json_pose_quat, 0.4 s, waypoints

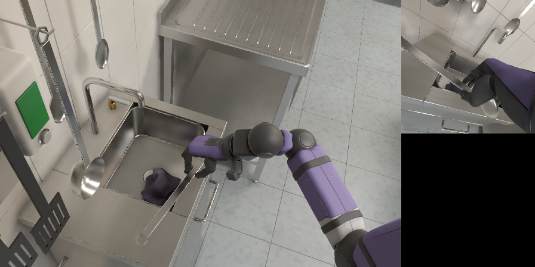R 454 -115 1006, 14 16 -98, 99 -5 13, 14, tips 15 33 122, 24 61 123, 6 62 123, -8 28 65, -17 31 57. Base. Camera 249 362 1819, 24 -57 -78, -88 -48 8
{"arm": {"position": [0.454, -0.115, 1.006], "rotation": [0.011, -0.715, -0.691, -0.105], "gripper": 0.014, "thumb": [0.015, 0.033, 0.122], "index": [0.024, 0.061, 0.123], "middle": [0.006, 0.062, 0.123], "ring": [-0.008, 0.028, 0.065], "little": [-0.017, 0.031, 0.057]}, "base": [0.000, 0.000, 0.000]}

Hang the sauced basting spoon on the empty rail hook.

{"arm": {"position": [0.466, -0.124, 1.092], "rotation": [0.026, -0.771, -0.569, -0.284], "gripper": 0.000, "thumb": [0.016, 0.046, 0.118], "index": [0.022, 0.056, 0.122], "middle": [0.006, 0.055, 0.120], "ring": [-0.008, 0.028, 0.063], "little": [-0.016, 0.031, 0.058]}}
